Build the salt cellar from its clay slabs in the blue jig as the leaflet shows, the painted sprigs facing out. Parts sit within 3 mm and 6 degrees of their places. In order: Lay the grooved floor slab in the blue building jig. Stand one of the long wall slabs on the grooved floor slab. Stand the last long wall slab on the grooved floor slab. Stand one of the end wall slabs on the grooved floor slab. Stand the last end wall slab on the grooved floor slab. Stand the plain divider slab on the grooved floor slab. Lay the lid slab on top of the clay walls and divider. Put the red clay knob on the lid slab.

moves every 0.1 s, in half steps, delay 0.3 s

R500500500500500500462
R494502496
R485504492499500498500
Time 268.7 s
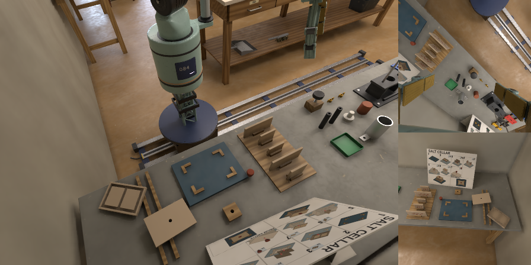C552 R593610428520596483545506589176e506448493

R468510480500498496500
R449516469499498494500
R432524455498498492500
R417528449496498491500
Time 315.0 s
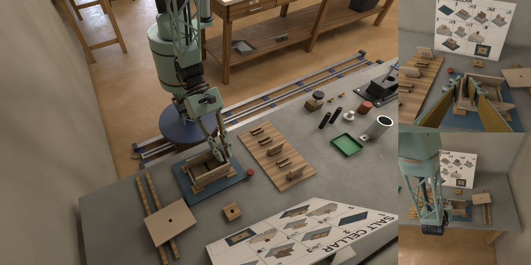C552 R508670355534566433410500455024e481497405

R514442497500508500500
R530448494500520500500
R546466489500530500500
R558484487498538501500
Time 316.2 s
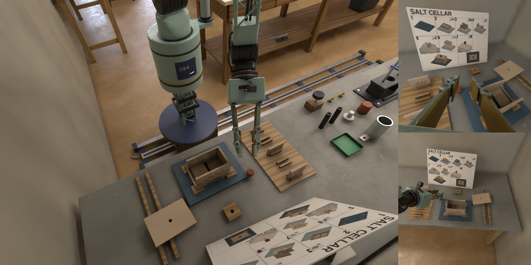C552 R531658349495565424400501507036e521487432

R557504490498538501500
R557502490498538501500
R559506489499538503500
R560504486499540503500
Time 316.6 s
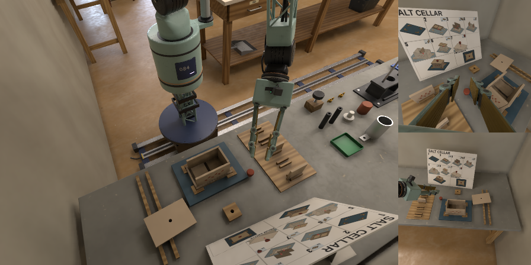C552 R542658347475564428406501534036e537493438

R561504488498540501500
R558506487496540502500
R558506487496538502500
R560506486496538502500
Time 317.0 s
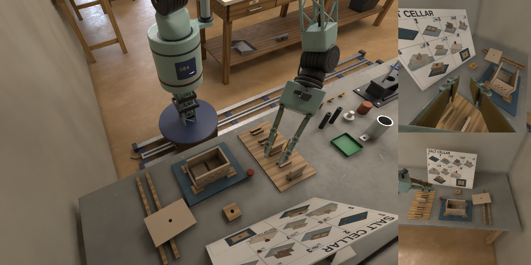C552 R556659344452564440422500562036e549503438

R556506488498536501500
R552510488498534501500
R541514489496528502500
R531516491496522502500
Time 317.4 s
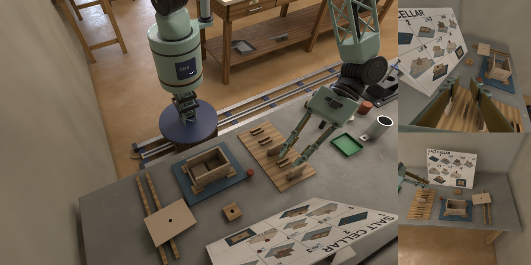C552 R567660342438564454440499580036e559519435

R520516495496514502500
R509516496496506500500
R503510496
hold
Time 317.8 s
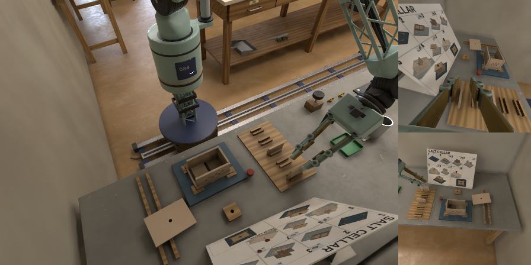C552 R575663340430563466456499590036e565534430

hold
R497500499500500500500
hold
hold
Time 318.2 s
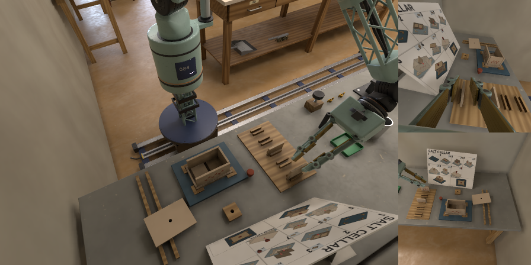C552 R575664340430563465455500589036e566536430

R500510500
R499520498
R499534498
R499538498
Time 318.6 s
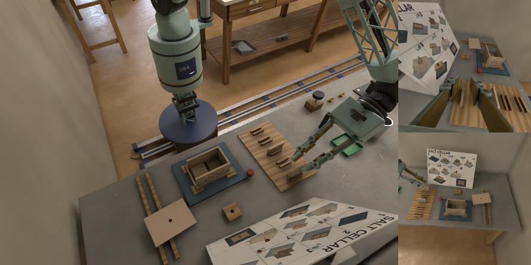C552 R575665340430563465456500590036e566536430

R500534500
R500522500
R501510502
hold
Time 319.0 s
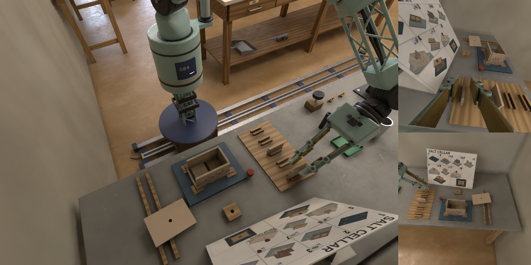C552 R575672340430562466456500590036e567542429

hold
R500500500500500500464
hold
R500500500
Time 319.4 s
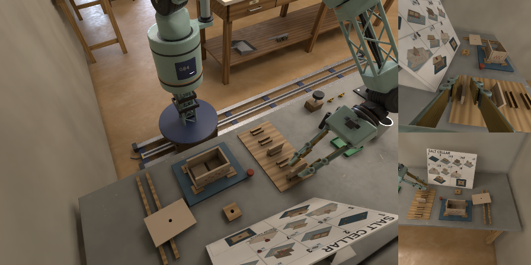C552 R575673340430563465456500590036e568542429

hold
hold
hold
hold
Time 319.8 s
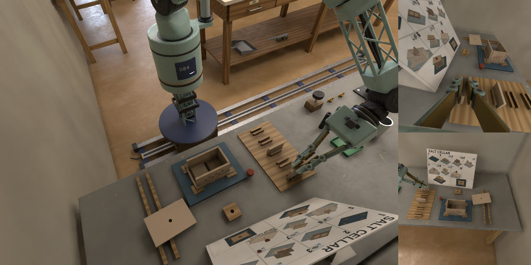C552 R575673340430562465456500590007e568542429

R500498500
R500496500
R500492500
R500486500
R500474500
R500464500
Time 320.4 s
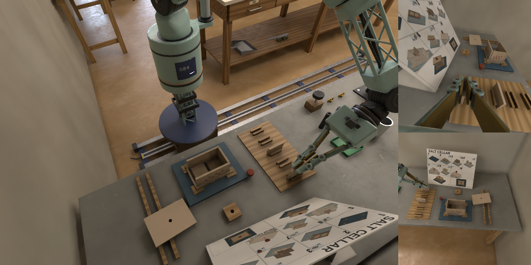C552 R575672340430562465456500590007e568542429

R500460500
R500464500
R500472500
R500484500
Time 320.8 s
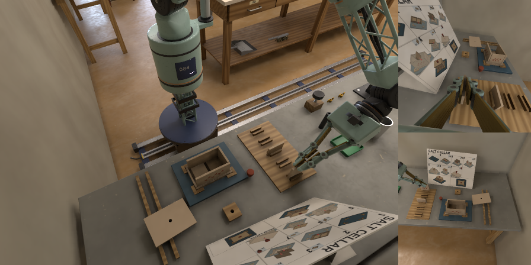C552 R575667340430563465455500589007e566537430

hold
R499498498
hold
R500498500
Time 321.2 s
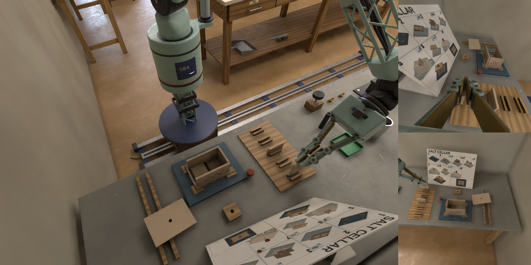C552 R575662340430563465456500590007e565534430

R500498500500498500500
R491498500500496500500
R480496501500492500500
R462492500500482500500
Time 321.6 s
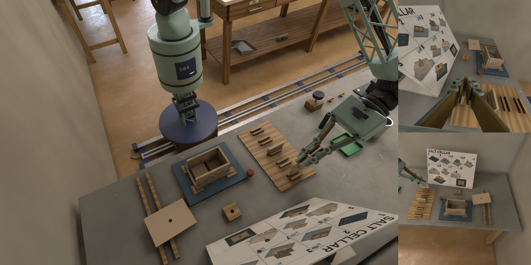C552 R575662340430562465456500590007e565534431

R446488499502474499500
R428486499501466497500
R418484500501464497500
R412480503502462499500
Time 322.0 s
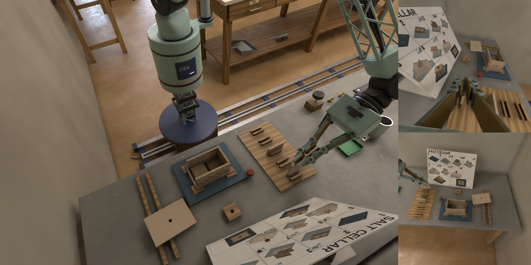C552 R569661340433562458447500585007e561525432

R412482503504462500500
R413482500504464500500
R413482500503464501500
R416484501503464501500
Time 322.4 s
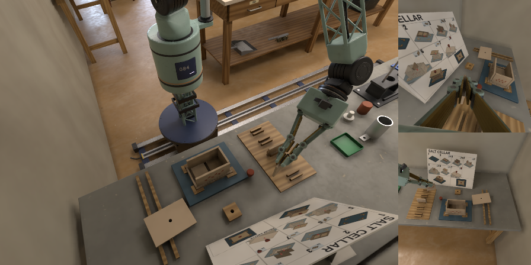C552 R550657339450562439423501564007e548505435

R420486501503466501500
R424486499503468501500
R426486498501470502500
R428486499500468500500
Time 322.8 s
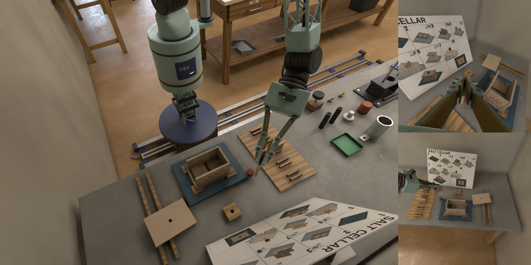C552 R535654340466562429410500544007e532492434

R428488499500468500500
R427486500502466499500
R427486500502466499500
R427486500502466499500
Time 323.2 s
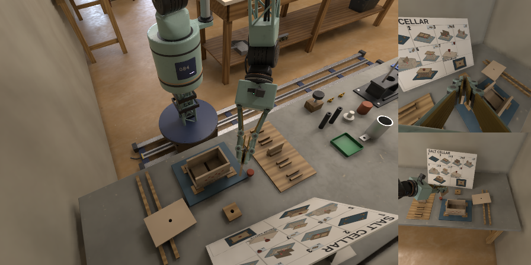C552 R520652340483562424402500522007e515485430

R428488499500466500500
R430488498499468498500
R432488497499468498500
R434490497501468497500
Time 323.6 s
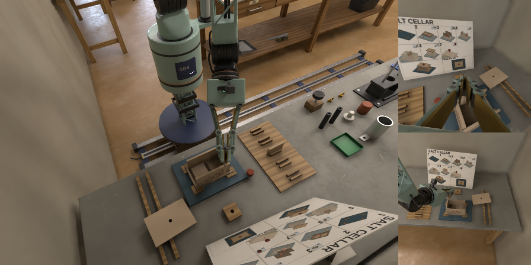C552 R505649340501563422400499498007e493479425

R432494497501468497500
R432500497501468497500
R437510497499468498500
R450520498499474498500
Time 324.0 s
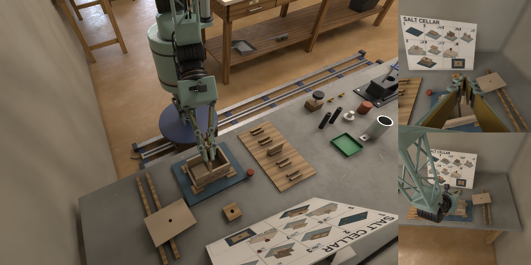C552 R491647340518563424403499476007e469477422

R470530497499484498500
R488526497
R496518497
hold
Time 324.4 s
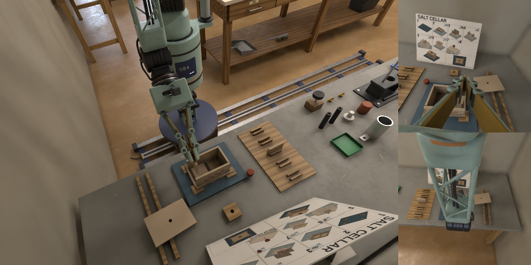C552 R479649340533563429409500458007e451481417

hold
R500500500501500502500
hold
hold
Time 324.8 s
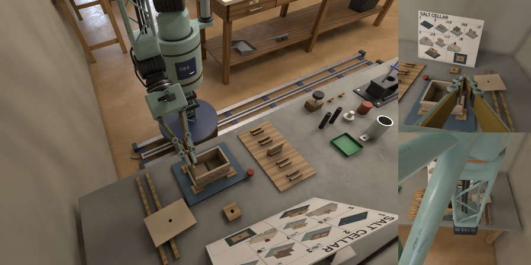C552 R478653340534562430410500457007e450483415

R500504500500498500500
R500510500
R500516500
R500518500
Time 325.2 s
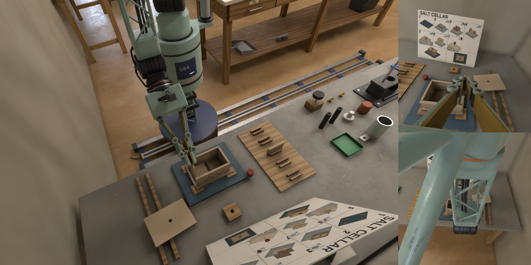C552 R478653340534563430410500456007e450483415

R498526501
R498534501
R500538500497500499500
R500538500
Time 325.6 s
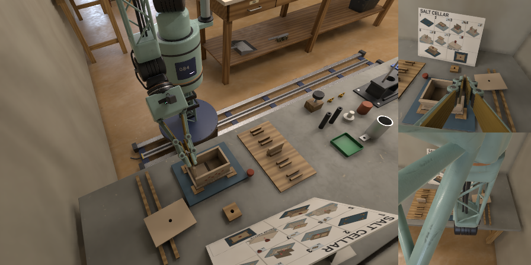C552 R478657340535563430410500456007e449487411

R500532500
R500526500
R500520500
R500518500
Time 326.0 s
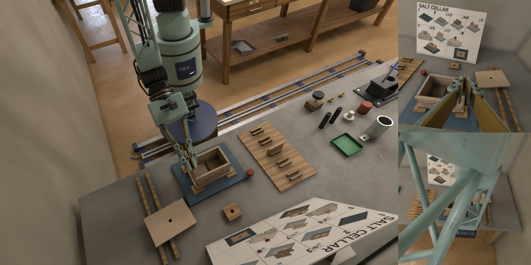C552 R478664340535562430410500456007e449495404

R500516500
R500514500
R500512500
R500510500
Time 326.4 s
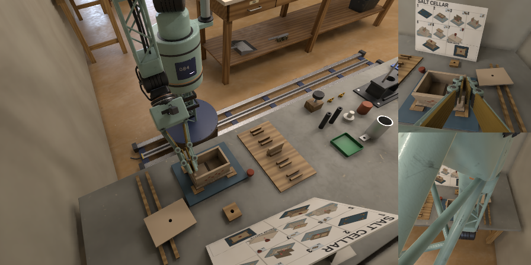C552 R478668340535562430410500455007e449498401

R500508500
hold
hold
R499502503500500500517
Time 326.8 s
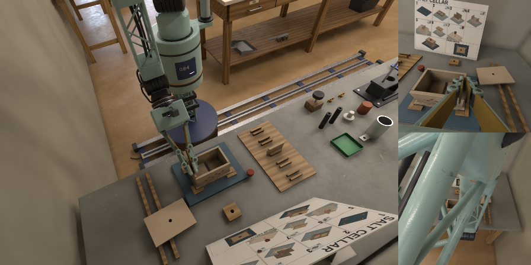C552 R478671340535562430410500456007e449500400

hold
hold
hold
hold
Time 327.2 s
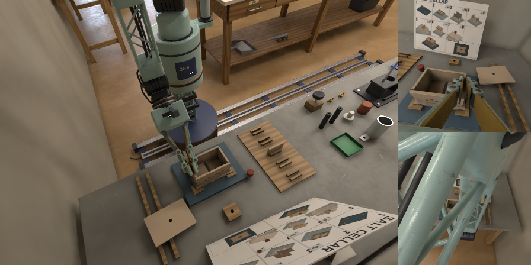C552 R478671340535562430410500456013e449500400

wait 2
R502498499
R502492499
R500482500
R503466501501498502512
R510446502503494501500
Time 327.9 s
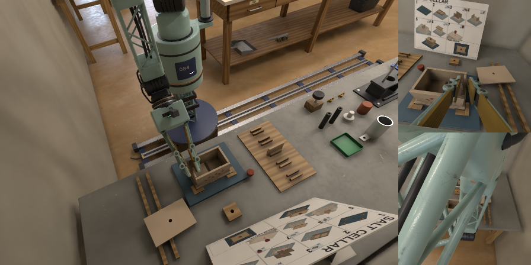C552 R478670340535562430410500456024e449500400

R529442508503484501500
R551456518503472501500
R568480521504462503500
R576494523505458502500
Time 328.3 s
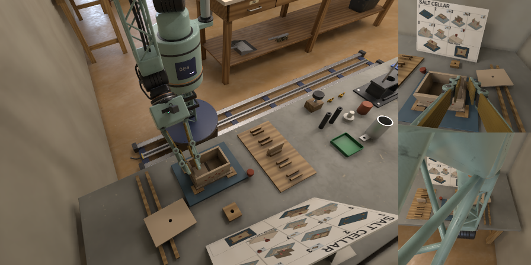C552 R480662341536562431412500453036e449490408

R577502525505458502500
R577506525504458500500
R577506525504456500500
R574506524505456502500
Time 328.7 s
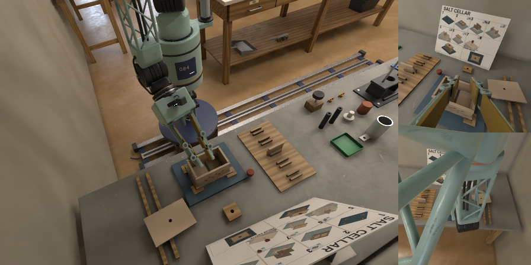C552 R496658346552566445428499430036e452487411

R574506524504458503500
R577508525504458503500
R577508525504458503500
R575508526504456503500
